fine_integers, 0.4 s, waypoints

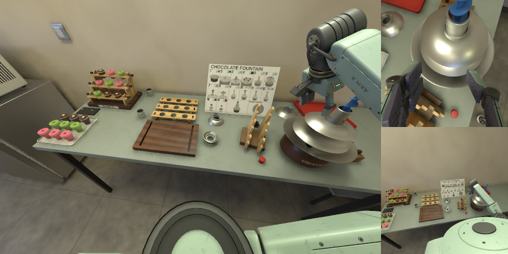R 660 -387 284, 17 -50 -85, -95 -32 0, 64. Base. Camera 236 10 550, 70 9 -71, 12 -99 0
65998,-38673,28430,22308,-16025,6371,6445,0,0,0

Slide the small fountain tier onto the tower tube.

66034,-38689,28395,22339,-16032,6368,6446,875,0,0
